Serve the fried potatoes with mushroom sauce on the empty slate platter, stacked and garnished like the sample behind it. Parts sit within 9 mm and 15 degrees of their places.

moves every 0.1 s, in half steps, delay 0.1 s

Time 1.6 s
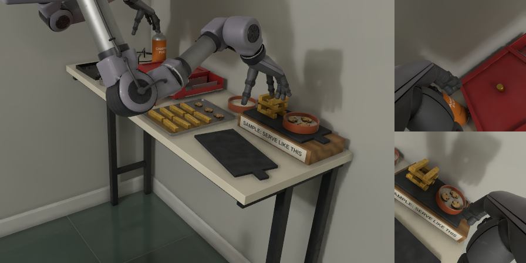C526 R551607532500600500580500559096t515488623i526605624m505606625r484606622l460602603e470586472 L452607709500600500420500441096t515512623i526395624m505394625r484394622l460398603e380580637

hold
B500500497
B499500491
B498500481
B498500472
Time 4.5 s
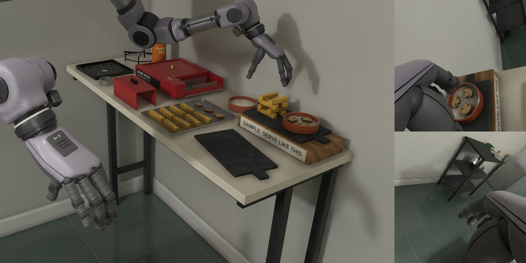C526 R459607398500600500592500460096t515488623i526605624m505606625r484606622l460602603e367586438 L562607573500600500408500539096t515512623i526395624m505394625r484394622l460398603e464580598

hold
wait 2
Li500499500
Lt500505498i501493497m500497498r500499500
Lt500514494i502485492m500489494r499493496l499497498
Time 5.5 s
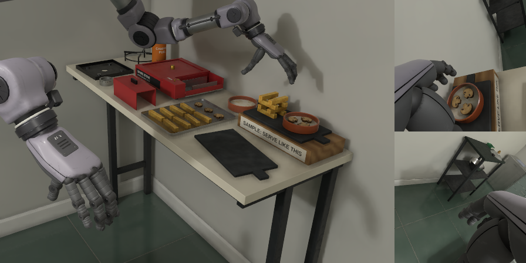C526 R459607398500600500592500461096t515488623i526605624m505606625r484606622l460602603e367586438 L562607574500600500408500539096t515534611i528372610m505373611r482374609l457385593e464580599

Lm500496497r499495495
Ll499497496
L499502506500496500500t500499500i500502502m500503502r500503503l501502503
L496510529500482500500t500495503i499506506m500507506r501509507l501506507
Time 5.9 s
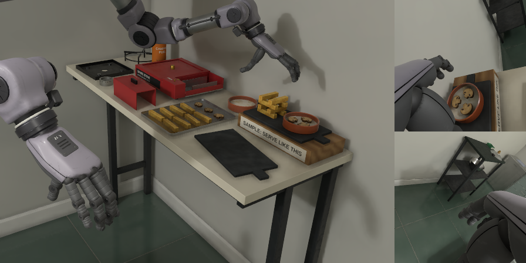C526 R459607398500600500592500461096t515488623i526605624m505606625r484606622l460602603e367586438 L562607574500600500408500539096t515537607i529368604m505367606r481367603l455376583e464580599

L492522556500466500500t500493506i499509508m500510508r501512509l502509510
L489536585500448500500t500490509i499510509m500511509r501511509l502509509
L487548604500434500500t500490507i499510508m500510507r500504504l501504504
L487556611500430500500t500493505i500503502m500501501r500502502l500502502
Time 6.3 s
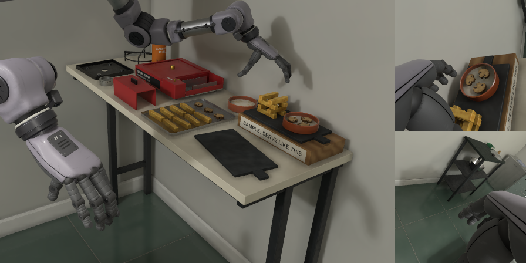C526 R459607398500600500592500461096t515488623i526605624m505606625r484606622l460602603e367586438 L561613588500600500400500509096t515528615i528378614m505379616r483381614l458386594e459581604

L486562608502432501500t500503498i500501500m500499500r500501501
L486566608503434499500t500502500i500502502m500502502r500502501l500502502
L488570602501436498500t500499500r500502501
L487574600500438500500
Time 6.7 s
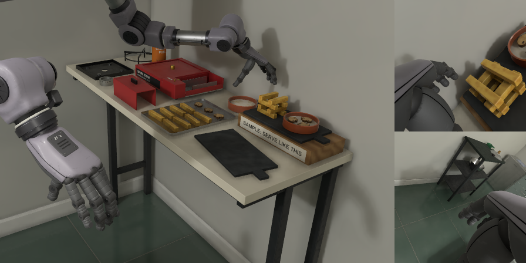C526 R459607398500600500592500461096t515488623i526605624m505606625r484606622l460602603e367586438 L558626611500600500408500460096t515527617i527382617m505381618r483382615l458388596e454582611

L489576596502440501500t500497500
L489580596502440501500t500502499
L489576585502446501500t500499500
L492560567503458499500t500499500
